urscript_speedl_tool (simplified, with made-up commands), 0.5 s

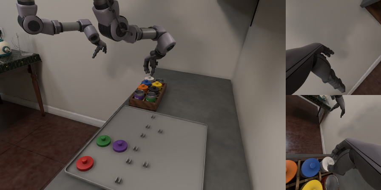R 59 387 1013, 0 100 1, -57 0 82, 25, tips 15 27 124, 22 67 125, 5 67 125, -11 40 66, -27 37 59. L -298 371 1299, -31 89 33, -50 14 -85, 96, tips 15 12 123, 26 -105 124, 5 -106 125, -16 -106 122, -40 -102 103. Base. Camera 503, 2 47 88, 100 -5 0

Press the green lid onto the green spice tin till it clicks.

right: speedl(in_tool([0.167, -0.113, -0.010, 0.00, 0.00, -0.15]), a=5)
right: rq_move(184)
right: set_thumb([0.000, 0.000, 0.000])
right: set_index([0.000, 0.000, 0.000])
right: set_middle([0.000, 0.000, 0.000])
right: set_ring([0.000, 0.000, 0.000])
right: set_little([0.000, 0.000, 0.000])
left: speedl(in_tool([0.000, 0.000, 0.000, 0.00, 0.00, 0.00]), a=5)
left: rq_move(0)
left: set_thumb([0.000, 0.000, 0.000])
left: set_index([0.000, 0.000, 0.000])
left: set_middle([0.000, 0.000, 0.000])
left: set_ring([0.000, 0.000, 0.000])
left: set_little([0.000, 0.000, 0.000])
set_base([0.000, 0.000, 0.000])
